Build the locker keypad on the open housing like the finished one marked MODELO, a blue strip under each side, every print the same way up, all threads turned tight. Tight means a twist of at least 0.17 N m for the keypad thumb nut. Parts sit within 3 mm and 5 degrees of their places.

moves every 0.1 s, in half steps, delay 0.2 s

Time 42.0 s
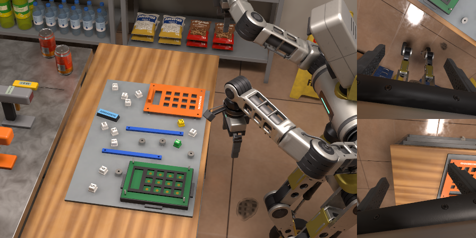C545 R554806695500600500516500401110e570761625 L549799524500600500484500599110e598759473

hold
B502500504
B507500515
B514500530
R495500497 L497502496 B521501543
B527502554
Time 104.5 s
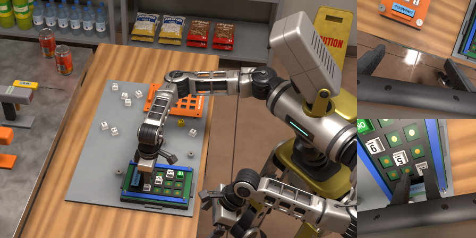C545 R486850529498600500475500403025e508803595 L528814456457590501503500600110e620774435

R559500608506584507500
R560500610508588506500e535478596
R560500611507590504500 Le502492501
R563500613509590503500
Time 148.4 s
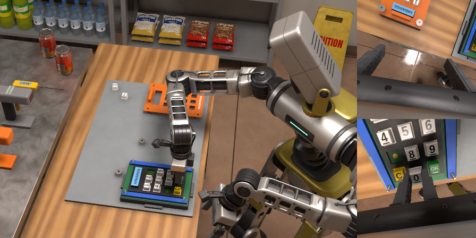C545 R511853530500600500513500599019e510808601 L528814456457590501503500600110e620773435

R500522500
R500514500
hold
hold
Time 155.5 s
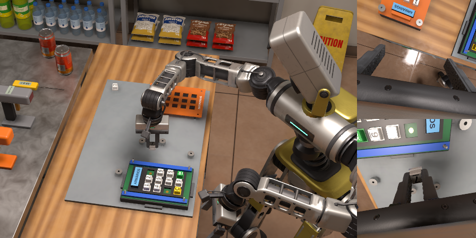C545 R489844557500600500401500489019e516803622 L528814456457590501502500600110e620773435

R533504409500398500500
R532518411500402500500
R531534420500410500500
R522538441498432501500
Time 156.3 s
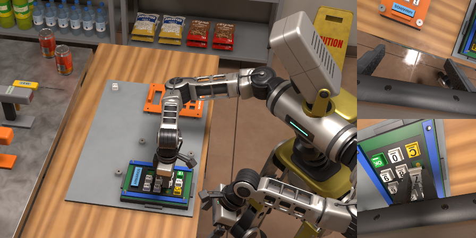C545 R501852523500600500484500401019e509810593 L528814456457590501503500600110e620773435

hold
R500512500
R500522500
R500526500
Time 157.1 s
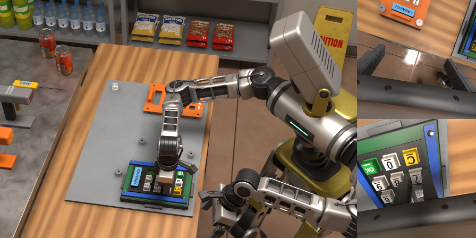C545 R502858522500600500487500401019e510813593 L528814456457590501503500600110e620773435

R500500500500500500510
R500500500500500500506
hold
hold
R499486502
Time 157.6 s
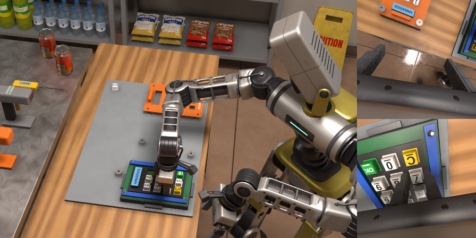C545 R502858522500600500487500401025e510813593 L528814456457590501503500600110e620773435

R499462502
R494448516499510498500
R485450542499526496500
R472464573498544494500
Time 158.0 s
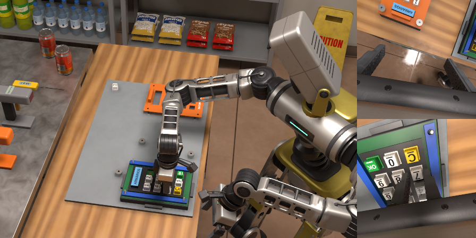C545 R502855522500600500487500401025e509811593 L528814456457590501503500600110e620773435

R459484602498562492500
R454496618495574491509
R451500623493578492500
R450500621493578492500
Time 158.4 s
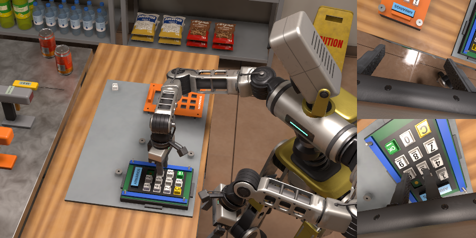C545 R496847538504600498456500410025e511807607 L528814456457590501503500600110e620773435

R449500622492578494500
R448500622492578494500
R448500622491576497500
R447500622489576499500
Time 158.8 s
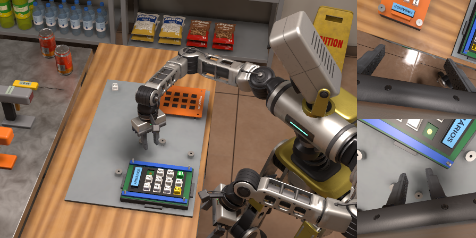C545 R485847565506599489412500452034e521801631 L528814456457590501503500600110e620773435

R445498623490578501500
R445498625492578500500
R445500625490576503500
R443502625491576505500e532478522
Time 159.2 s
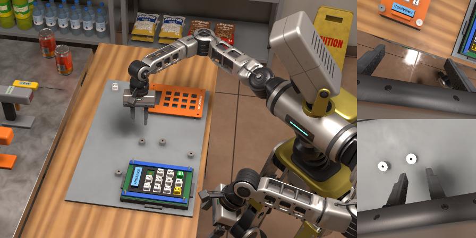C545 R473847592498598479400500510034e533792645 L528814456457590501503500600110e620773435

R444500627493578506500e521490515
R444498627493578506500
R444500627494576508500
R444504627497576509500
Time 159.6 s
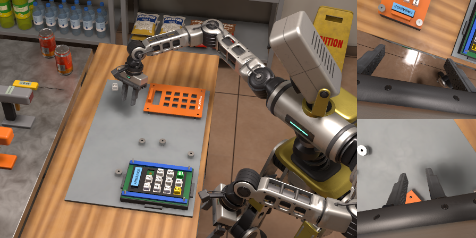C545 R461846621482596479424500564034e540787650 L528814456457590501503500600110e620773435

R447508622497574509500
R455516603498560509500
R469528570502540506500
R484526536501524504500
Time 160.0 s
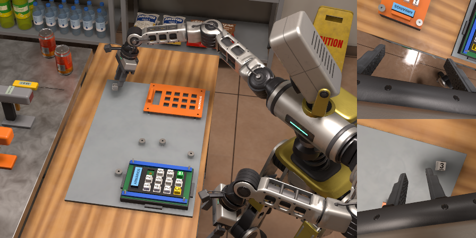C545 R449847649466594489472501596034e539788649 L528814456457590501503500600110e620773435

R493514512
hold
hold
hold
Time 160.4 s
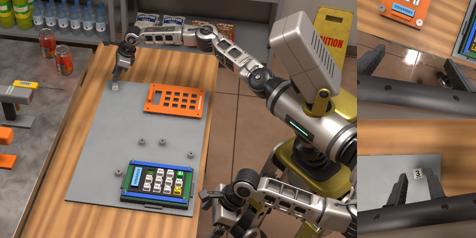C545 R445851660462592497493501600034e536790647 L528814456457590501503500600110e620773435

hold
R499522498
R499544498
R499552498
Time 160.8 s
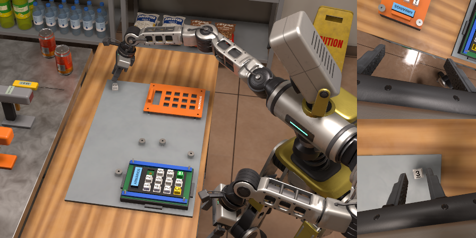C545 R444851659462592497493500600034e536791647 L528814456457590501503500600110e620773435

R500548500
R500534500
R500518500500500500466
hold
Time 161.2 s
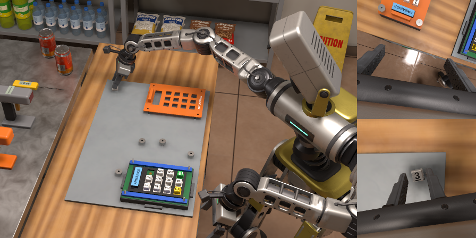C545 R444861659462592497493500600034e534793645 L528814456457590501503500600110e620773435

R502502499
hold
hold
hold
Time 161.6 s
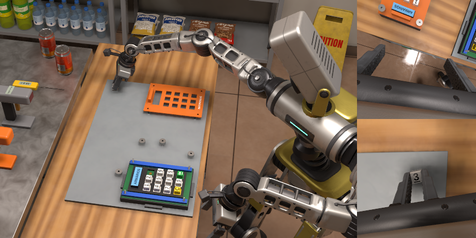C545 R444864659462592497493500600019e533794645 L528814456457590501503500600110e620773435

R500500500502498499515
hold
R500500500500500500500
hold
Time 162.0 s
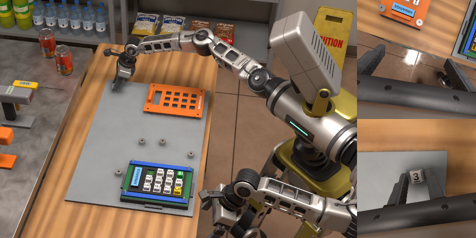C545 R445864659462592497492500600034e533794645 L528814456457590501503500600110e620773435

R500492500
R498478501
R500462500
R500452500
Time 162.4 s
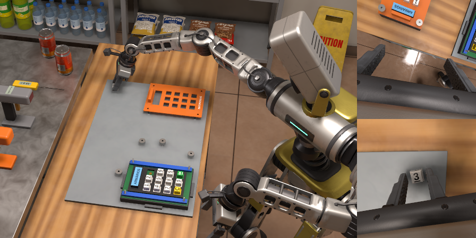C545 R445863659462592497492500600034e533793645 L528814456457590501503500600110e620773435

R500452500
R500466500
R500482500
R500492500
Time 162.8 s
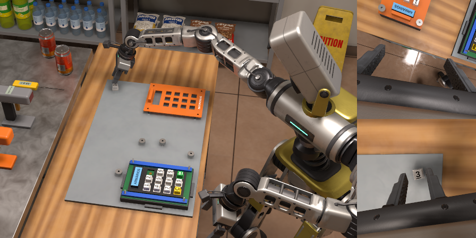C545 R445853659462592497492500600034e535791647 L528814456457590501503500600110e620773435

hold
hold
hold
R500524500
R500546500500502500500
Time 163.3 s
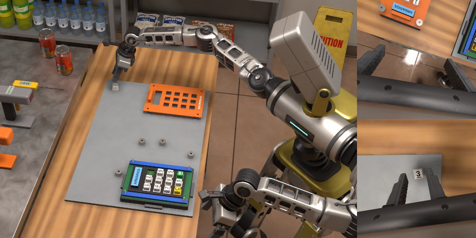C545 R445851659462592497492500600034e536790647 L528814456457590501503500600110e620773435

R500552500
R501546502
R500532500
R500518500500500500466
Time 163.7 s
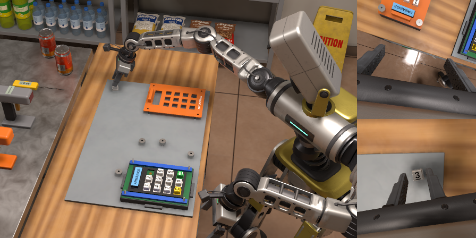C545 R445859659462592498493500600034e534792646 L528814456457590501503500600110e620773435

R502508499
hold
hold
hold
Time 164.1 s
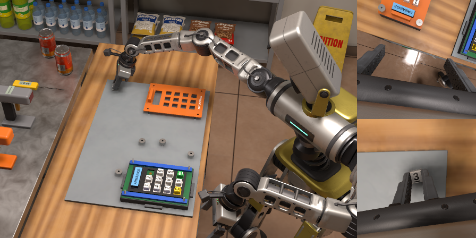C545 R445864659462592497493500600019e533793645 L528814456457590501503500600110e620773435

hold
R502474493
R506446479500502500500
R518424449500504500500
R531418416500504500500e544460529
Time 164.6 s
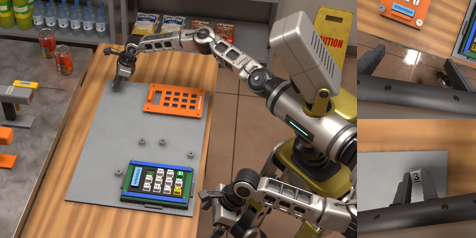C545 R445860658462592498493500600019e534792646 L528814456457590501503500600110e620773435

R540442390499504498500
R545476376498506499500
R545496370498506501500
R547500369500506500500
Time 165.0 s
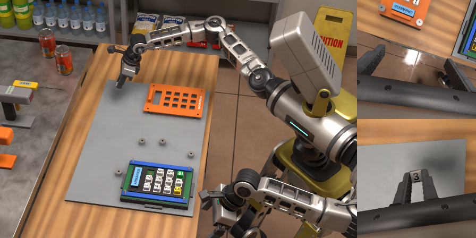C545 R452846638462593499497500600019e542784651 L528814456457590501503500600110e620773435

R547502369499506498500
R547504369498506499500
R547502371498508499500
R547500371499508498500
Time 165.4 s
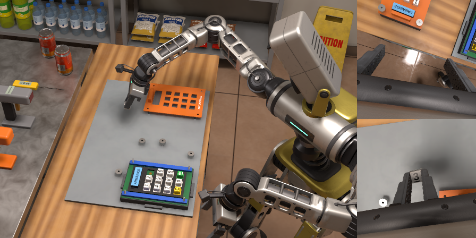C545 R462846609462592501501499600019e542783651 L528814456457590501502500600110e620773435

R545500370500506500500
R545502370500506500500e433566436
R545500372500506500500e435568421
R545500372500506500500e436564404
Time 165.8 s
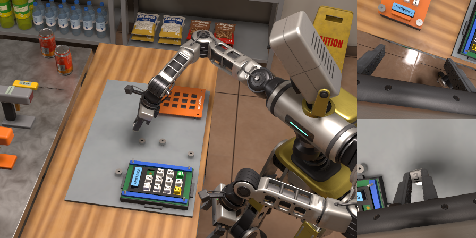C545 R473846580462592503506500600019e531794643 L528814456457590501502500600110e620773435

R545512376499508498500
R541518384
R533528413500504500500
R521532446
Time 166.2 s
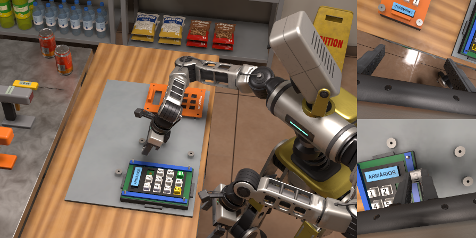C545 R482847552462593504512500599019e517808622 L528814456457590501502500600110e620773435

R509522474
hold
hold
hold
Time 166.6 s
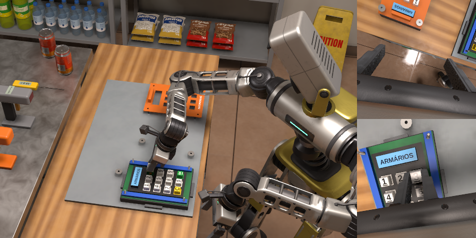C545 R486852542462592505513500599019e513815609 L528814456457590501503500600110e620773435

R500512500
R500524500
R500528500
R500522500
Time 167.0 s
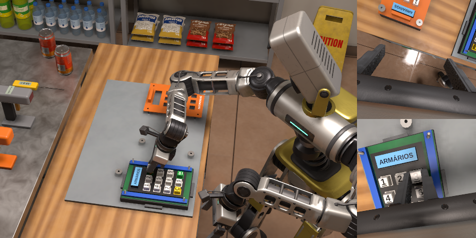C545 R486854542462592505513500599019e514815610 L528814456457590501503500600110e620773435

R500512500
hold
hold
R500502500500500500510
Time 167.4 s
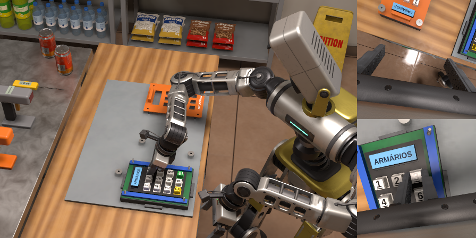C545 R486858542462592505513500599019e514817610 L528814456457590501503500600110e620773435

R500502500500500500506
R500496500
R500478500
R501456502
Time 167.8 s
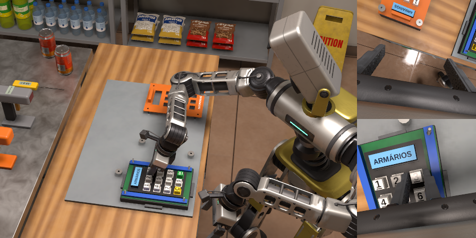C545 R486858542462592505513500599025e514817610 L528814456457590501503500600110e620773435

R500440513499494498500
R499438532499486496500
R498460563500472492500
R496486591501458489505
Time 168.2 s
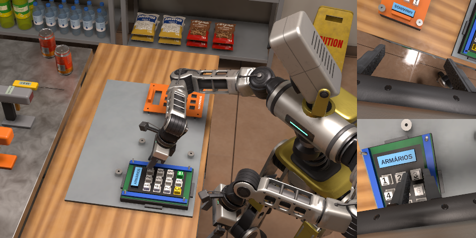C545 R486848544463593503510500600025e514814611 L528814456457590501503500600110e620773435

R495498610502450487500
R495500618502446487500
R497500622502444487500
R497500624505444488500
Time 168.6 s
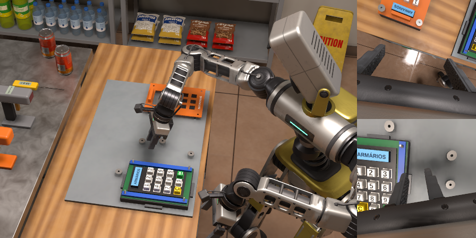C545 R485844565472596494477500597030e522803633 L528814456457590501503500600110e620773435

R496500626507444489500e573430549
R496500626509444489500e563450536
R496500626511442488500
R496502626512442490500
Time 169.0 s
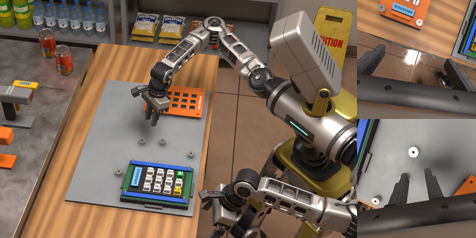C545 R485844592485598488439500579030e541784650 L528814456457590501503500600110e620773435

R496502626512442492500
R496500626513444494500
R495502623513446494500
R496506612513450496500
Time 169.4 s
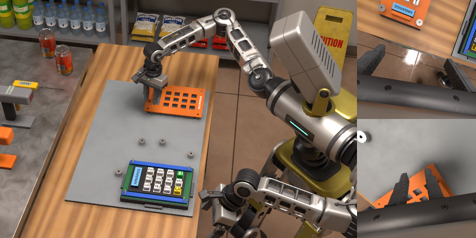C545 R484845621496600492411500546030e550777654 L528814456457590501503500600110e620773435

R495516583510462497500
R498522551506476498500
R499516523
R500504506502496501500
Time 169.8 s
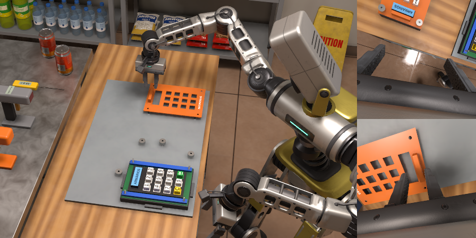C545 R483847642500600499401501516030e552776655 L528814456457590501503500600110e620773435

hold
R499500498
R498504501
R500522500e496512501
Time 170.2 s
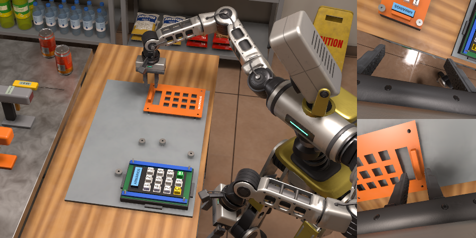C545 R483848644500600500401500513030e552776655 L528814456457590501503500600110e620773435

R502542499
R500550500
R500548500
R500532500
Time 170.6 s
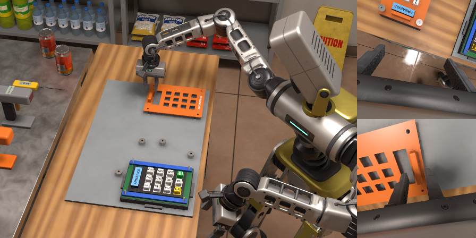C545 R483854644500600500401500513030e551778655 L528814456457590501503500600110e620773435

R500516500500500500470
R500508500
hold
hold
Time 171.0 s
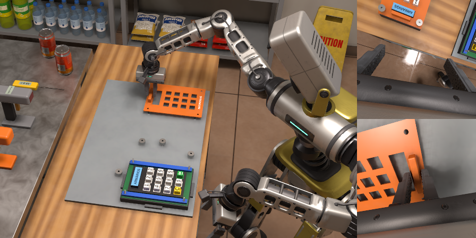C545 R483861644500600500401500513011e549779654 L528814456457590501503500600110e620773435

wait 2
R499482498
R500460492
R498432471
R493418448
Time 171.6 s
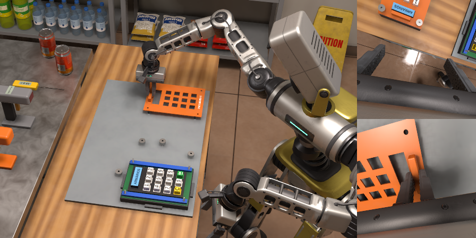C545 R483858643500600500401499513012e550779654 L528814456457590501503500600110e620773435

R489436422
R487466400
R488488389
R488496389
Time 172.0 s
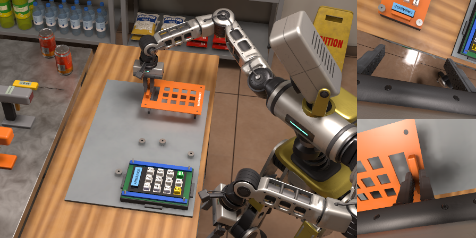C545 R481844630500600500401500513012e549778654 L528814456457590501502500600110e620773435

R486498389
R486500389
R487500387
R485498388
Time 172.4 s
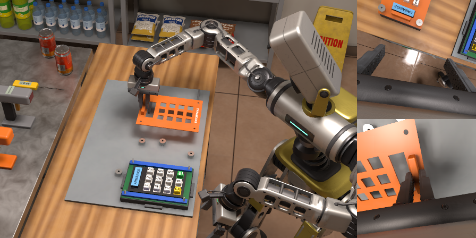C545 R478843605500600500401500513012e538786648 L528814456457590501502500600110e620773435

R486498389e439558428
R488500389e443544421
R488498389
R486498389
